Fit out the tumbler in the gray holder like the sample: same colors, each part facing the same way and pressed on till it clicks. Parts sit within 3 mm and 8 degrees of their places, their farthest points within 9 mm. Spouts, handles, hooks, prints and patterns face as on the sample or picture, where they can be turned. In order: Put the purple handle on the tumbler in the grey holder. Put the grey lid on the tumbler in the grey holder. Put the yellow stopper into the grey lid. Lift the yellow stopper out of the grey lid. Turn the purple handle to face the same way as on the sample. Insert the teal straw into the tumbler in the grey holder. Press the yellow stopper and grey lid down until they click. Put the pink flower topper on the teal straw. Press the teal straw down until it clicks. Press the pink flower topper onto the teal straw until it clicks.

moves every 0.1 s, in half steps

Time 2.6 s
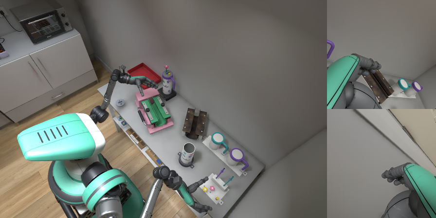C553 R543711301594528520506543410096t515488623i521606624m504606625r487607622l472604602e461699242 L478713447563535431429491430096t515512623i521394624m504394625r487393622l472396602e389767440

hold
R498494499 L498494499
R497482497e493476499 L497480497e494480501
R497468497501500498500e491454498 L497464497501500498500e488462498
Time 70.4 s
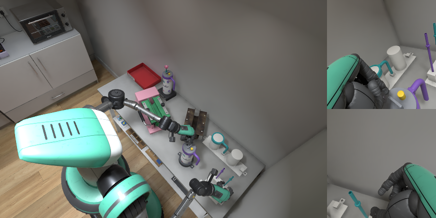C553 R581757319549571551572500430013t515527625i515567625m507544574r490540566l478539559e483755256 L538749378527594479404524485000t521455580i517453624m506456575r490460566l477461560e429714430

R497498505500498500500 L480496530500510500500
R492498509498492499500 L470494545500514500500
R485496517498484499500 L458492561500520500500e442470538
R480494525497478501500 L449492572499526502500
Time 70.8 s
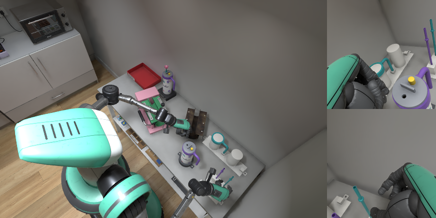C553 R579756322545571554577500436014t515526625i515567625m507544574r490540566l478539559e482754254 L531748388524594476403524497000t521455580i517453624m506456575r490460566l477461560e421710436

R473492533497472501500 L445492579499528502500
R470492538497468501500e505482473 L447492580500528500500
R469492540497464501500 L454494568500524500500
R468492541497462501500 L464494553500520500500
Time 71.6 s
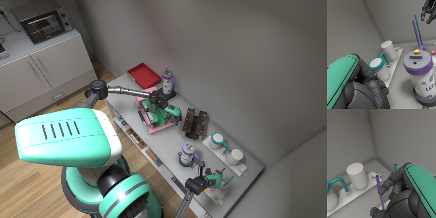C553 R565753338516574565597498477014t515526625i515567625m507544574r490540566l478539559e487748246 L518746407517594471405524520000t521455580i517453624m506456575r490460566l477461560e404706442

R468490541496462500500 L500500500
R468490541496464500500
R469490544497464501500
R470490545497464501500
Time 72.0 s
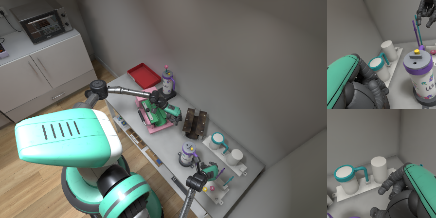C553 R557751349497576565600498507014t515526625i515567625m507544574r490540566l478539559e494742244 L518746407517594471405523520000t521455580i517453624m506456575r490460566l477461560e404706442

R469492544497462501500
R469492544496462502500
R469490544496464502500
R470490542497466501500
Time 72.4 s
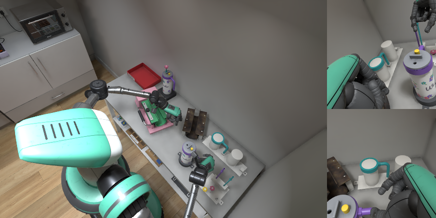C553 R551750357482578560595499530014t515526625i515567625m507544574r490540566l478539559e503738245 L518746407517594471405523520000t521455580i517453624m506456575r490460566l477461560e404706442

R473492537497470501500
R479492532497474501500
R484494523500482500500e522488511
R490496513500488500500
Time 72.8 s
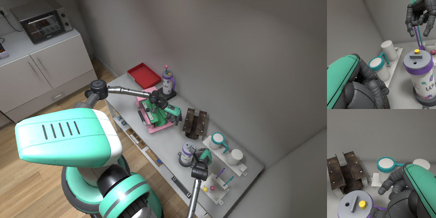C553 R545749364470579554587500548014t515526625i515567625m507544574r490540566l478539559e509735248 L518746407517594471405523520000t521455580i517453624m506456575r490460566l477461560e404706442

R494498506
hold
hold
hold
R496504507t500503500i500499500
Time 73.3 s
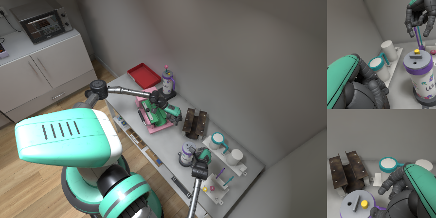C553 R545748364469579553587500550014t515526625i515567625m507544574r490540566l478539559e510734248 L518747407517594471405523520000t521455580i517453624m506456575r490460566l477461560e404706442

R491510515t501508498i501494499m500499498r500500499l501500499
R485516526t500503500i500499500m500499500r500500501l501500500
R481522531t500498500r500500501
R486526527i499502501r500500501l500500501
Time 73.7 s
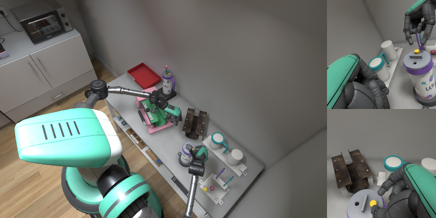C553 R542752370469579553587500550010t515529624i515566625m507543574r490540566l479539559e510738252 L518747407517594471405523520000t521455580i517453624m506456575r490460566l477461560e404706442

R490528517
R494524510t500499500
R495520504
R499512502
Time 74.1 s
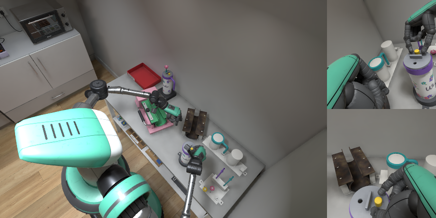C553 R540757372469579554587500550012t515528624i515566626m507543574r490540566l479539560e509740254 L518746407517594471405523520000t521455580i517453624m506456575r490460566l477461560e404706442

hold
hold
Rt500503500i500495500
Rt500505500i501493500
Ri501493499
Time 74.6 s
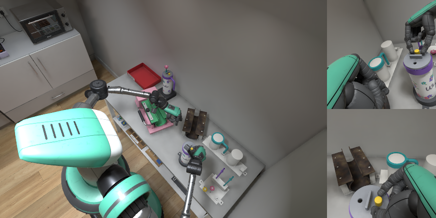C553 R541757372469579554587500550008t515530624i515563626m507543574r490540566l479539560e508741254 L518746407517594471405523520000t521455580i517453624m506456575r490460566l477461560e404706442

Rt500504500i501493499
Rt500504500i501494500
Rt500502499i500498499
Rt501506498i501494498m500500498r500500498l500501498
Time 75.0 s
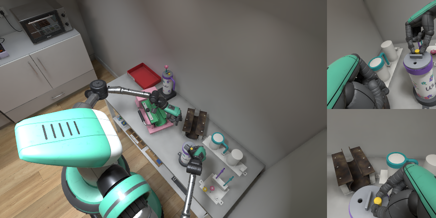C553 R541757372469579554587500550004t515532625i516559626m507543574r490540566l479539560e508741254 L518747407517594471405523520000t521455580i517453624m506456575r490460566l477461560e404706442

Rt501508497i501492496m500500497r500500497l501500497
Rm500500497l501500497
Rt500508498i501492497m500500497r500500497l501501497
Ri501492498m500500497r500500497l501500497
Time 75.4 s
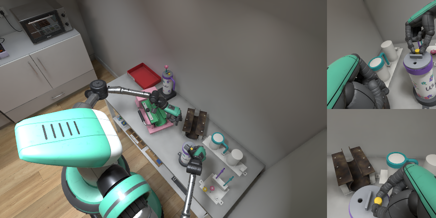C553 R541757372469579554587500550003t515533624i516558625m507543571r490540563l479539556e508741254 L518747407517594471405523520000t521455580i517453624m506456575r490460566l477461560e404706442

Rm500500497r500500497l500500498
Rt501508498m500500497r500500497l500500498
hold
R500498500m500500497r500501497l500501498
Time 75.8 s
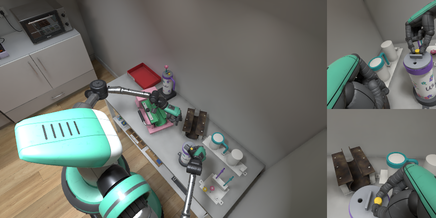C553 R541757372469579554587500550003t515533624i516558625m507543567r490540559l479540553e508741254 L518746407517594471405523520000t521455580i517453624m506456575r490460566l477461560e404706442

R500496500
R500494500m500500497l500501498
R500494500m500501498r499501499
hold
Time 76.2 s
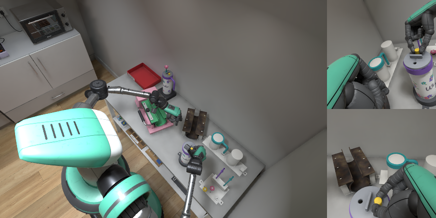C553 R541756372469579554587500550003t515533624i516558625m507544564r490541557l479541551e509740254 L518746407517594471405523520000t521455580i517453624m506456575r490460566l477461560e404706442

hold
Rm500501499r500501499l500501500
hold
Li500499500
Lt499500508i498491502
Lt497509529i497472504
Lt495533542i497455502l501500500
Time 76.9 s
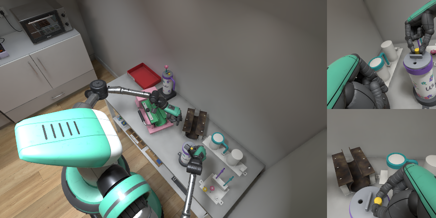C553 R541756372469579554587500550004t515533624i516558625m507545563r490542556l478542551e509740254 L518746407517594471405523520000t520456591i516442627m506456575r490460566l477461560e404706442

Lt495551534i498454498
Lt497545515i501468495l501500500
Lt499528500
hold
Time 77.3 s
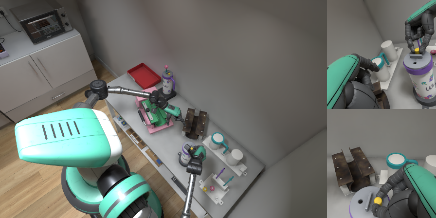C553 R541756372469579554587500550004t515533624i516558625m507545563r490542556l478542551e509740254 L518746407517594471405523520066t516507624i515396624m506456575r490460566l478461560e404706442

hold
Lt500502499
hold
hold
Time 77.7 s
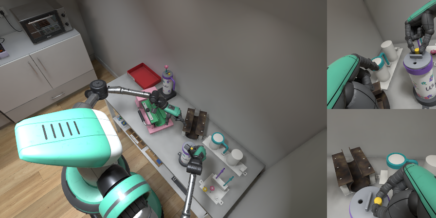C553 R541756372469579554587500550004t515533624i516558625m507545563r490542556l478542551e509740254 L518746407517594471405523520071t516512623i515394624m506456575r490460566l478461560e404706442

R498498499
R498492499
R501486498 Lt499494502i499506502
R503484495 L502500497500496500500i500506502
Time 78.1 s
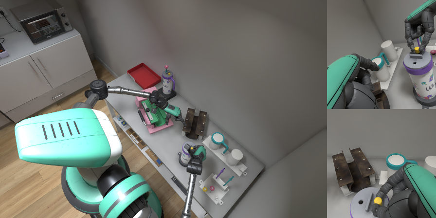C553 R541755371469579553587500550004t515533624i516558625m507545563r490542556l478542551e509740254 L518747407517594471405523519068t515509624i515397625m506456575r490460566l478461560e404706442

R505484491 L504502493497490501500
R511484481 L507504485495484501500
R520482467 L511504478493476500500i500501500
R528478449 L514504473492470502500
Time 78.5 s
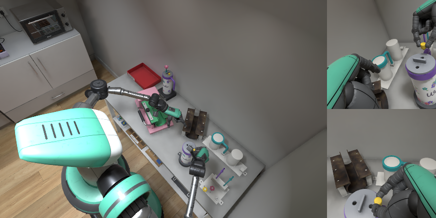C553 R544751366470579554587500550004t515533624i516558625m507545563r490542556l478542551e510737251 L520747403521593469403523505062t515506625i515401626m506456575r490460566l478461560e404705442

R535476437 L515504472490466501500
R541472429 L516506470489464503500e515508495
R543470425 L516506470487464502500e519516492
R538472434 L516506470488464500500e522524490
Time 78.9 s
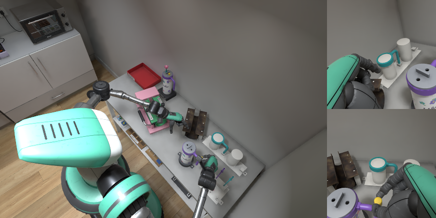C553 R552745351470579554587500550004t515533624i516558625m507545563r490542556l478542551e508729241 L523749397527591468404521479062t515506625i515401626m506456575r490460566l478461560e407707441

R530478446 L516508470490464501500
R522484464 L518504471489464503500
R513492478 L518506471489464503500
R505496491 L517508473489464503500
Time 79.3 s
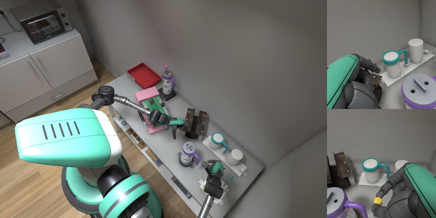C553 R556743345469579554587500550004t515533624i516558625m507545563r490542556l478542551e505728237 L527750391533589469413517454062t515506625i515401626m506456575r490460566l478461560e413714438

L516508470488464500500
L516506470488464500500
R500500500 L516506470489464503500
L516506470489464503500
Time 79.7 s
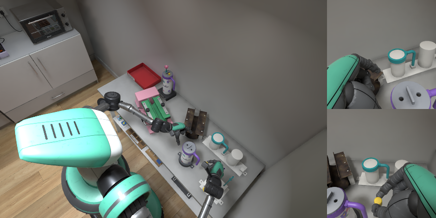C553 R556743345470579553587500550004t515533624i516558625m507545563r490542556l478542551e505728237 L531751385540587471428511432062t515506625i515401626m506456575r490460566l478461560e422720432

L516506470489464503500e547518465
L515506467489464503500e549514462
L514506469490466501500
L515506472490468501500
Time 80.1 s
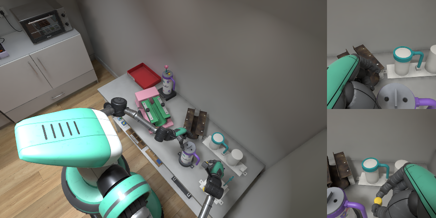C553 R556743345470579553587500550004t515533624i516558625m507545563r490542556l478542551e505727237 L534753379546585475447504415062t515506625i515401626m506456575r490460566l478461560e431724424

L514506476492472502500
L509504482495480501500
L504502489497488501500
L502500497497494501500
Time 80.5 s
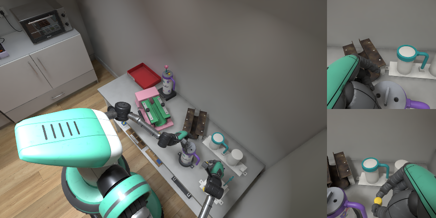C553 R556743345469579553587500550004t515533624i516558625m507545563r490542556l478542551e505727237 L536753375548585478459500409062t515506625i515401626m506456575r490460566l478461560e437726418

hold
L500500500
hold
Lt501499500i500501500
L500508500t501496501i500504501m500500499r500500499
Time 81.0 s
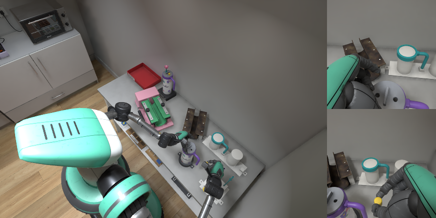C553 R556743345469579554587500550004t515533624i516558625m507545563r490542556l478542551e505727237 L536753375548585478459499409061t515505625i515402626m506456574r490460566l478461560e437727417

L500518500t500499500i500501500m500500499
L501528498t500498501i500503501
L501532498t500494501i500507501m500500498r500499498l501500498
L501528498t500489501i500511501m500500497r500500497e499504497
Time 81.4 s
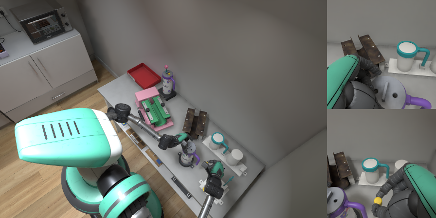C553 R556743345469579553587500550004t515533624i516558625m507545563r490542556l478542551e505727237 L537758375548585478459499409057t515502626i515406627m506456573r490460565l478461559e437729416

L500520500i500509501m500500497r500500497l501499497
L500510500m500500497r500500497
Lt499508498i499491498m500500503r500500502l500500502
L500506500t499510498i499490498r500500502
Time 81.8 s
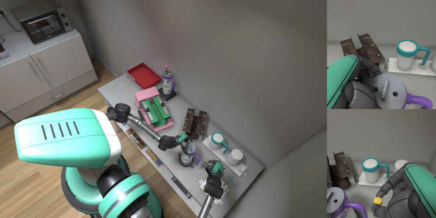C553 R556743345470579554587500550004t515533624i516558625m507545563r490542556l478542551e505727237 L537761375549585478459500409054t515500625i515406626m506456572r490460564l479460558e436729416

Lt499502499i499497499r500500503
Lt500492501i500508501m500500499r500500499l500500499
Lt500489502i500511502m500500497r500500497l501500497
Lt500498500i500499500m500500501r500500501l500500501
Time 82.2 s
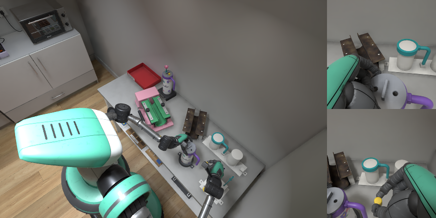C553 R556743345469579553587500550004t515533624i516558625m507545563r490542556l478542551e505727237 L537761375548585478459499409053t515499625i515406626m506456572r490460563l479461557e436729416

Lt500499500i500501500m500500502l500500502
Lt500496500i500506500m500500499r500499501l500500501
Lm500500497r500500497l501500497
Lt500495500m500500497r500500497l501500497
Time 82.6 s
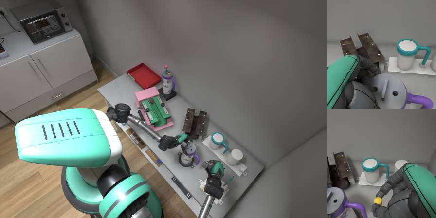C553 R556743345469579553587500550004t515533624i516558625m507545563r490542556l478542551e505727237 L537761375548585478459499409052t515499625i515407626m506456572r490459564l479461558e436729416

Lt500494500m500500497r500500497
Lm500500497r500499498l500499498
Li500506500r500499498
L500500500502502501500t499494500
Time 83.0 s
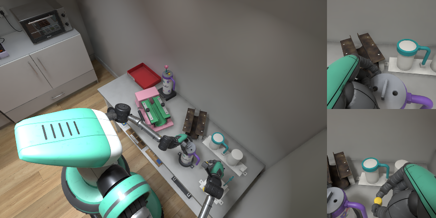C553 R556743345469579554587500550004t515533624i516558625m507545563r490542556l478542551e505727237 L537761375548585478459500409051t515498625i515407626m506456568r490459561l479460555e436729416

L500498500500506500500i500507500m500500499l500500499
L501496503500514500500t499493500i500507501
L501496503500524500500t500493500i501508501
L502496504500532500500t500492500
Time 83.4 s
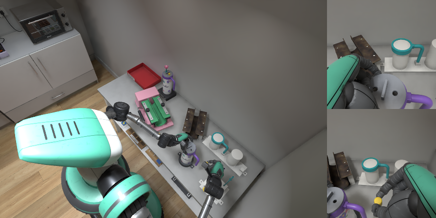C553 R556743345469579554587500550004t515533624i516558625m507545563r490542556l478542551e505727237 L537761375545585472448500415049t515497624i515409626m506456567r490459560l478460554e435728419

L502498504500536500500t500492500i501509500r500499499
L502498504500538500500t499491500i500510500m500499499l500499499
L503498502500540500500t500489500i500511500m500499498r500499498l500499498e481478528
L503498502500540500500t500487500i500512500m500500497r499499498
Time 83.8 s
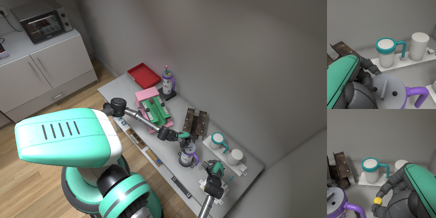C553 R556743345469579554587500550004t515533624i516558625m507545563r490542556l478542551e505727237 L537761375535585461426500432049t515496624i515410625m506455566r490458559l478459553e430725424

L503498502500538500500
L502500501500538500500t501487500m500500498r500499498l500499498
L502500501497538501500
L502500501497538501500
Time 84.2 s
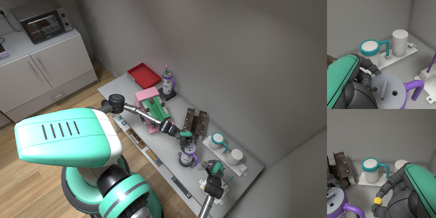C553 R556743345469579554587500550004t515533624i516558625m507545563r490542556l478542551e505727237 L537761375523585453411499455049t515496624i515409625m506456563r490457556l478458551e428721428

L503500502500538500500
L503500502500538500500e509472508
L503498502500538500500
L504498500500538500500
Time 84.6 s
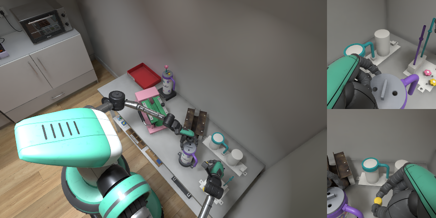C553 R556743345469579554587500550004t515533624i516558625m507545563r490542556l478542551e505727237 L537761375510585448402499481049t515496624i515409625m506455563r490457556l478458551e429716429

L503498499500540500500
L503498499500540500500
L503500499500538500500
L503500499500538500500
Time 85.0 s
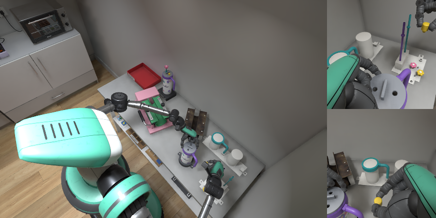C553 R556743345470579553587500550004t515533624i516558625m507545563r490542556l478542551e505727237 L538761375495585448400499508049t515496624i515409625m506455563r490457556l478458551e433716427

L503500499500540500500
L503502499500538500500
L503502499500536500500
L501502498500530500500
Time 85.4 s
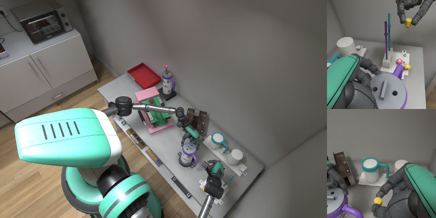C553 R556743345470579553587500550004t515533624i516558625m507545563r490542556l478542551e505727237 L538761375481585450406499534049t515496624i514409625m506455563r490457556l478458551e440717420

L501502498500520500500
L499502497500510500500t500494500i500506500
L498502499t499500500i500501500
Lt500501500i500499500
